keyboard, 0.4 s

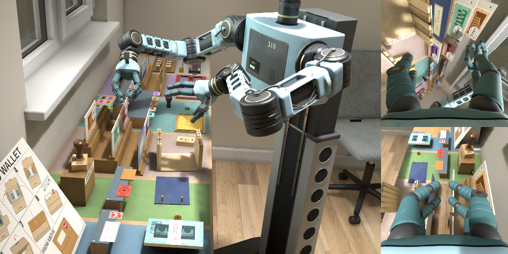R -187 565 1417, 2 66 -75, -100 0 -3, 14, tips 19 -15 131, 19 15 131, -19 15 131, -19 -15 131. L 4 563 1378, -71 59 38, -68 -72 -16, 112, tips 19 66 131, 19 -66 131, -19 -66 131, -19 66 131. Base. Camera 795, 2 42 90, 100 -6 0

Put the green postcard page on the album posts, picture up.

R> a13 r1 w5 i1 e2 x1 L> d29 r1 s38 k21 q8 l6
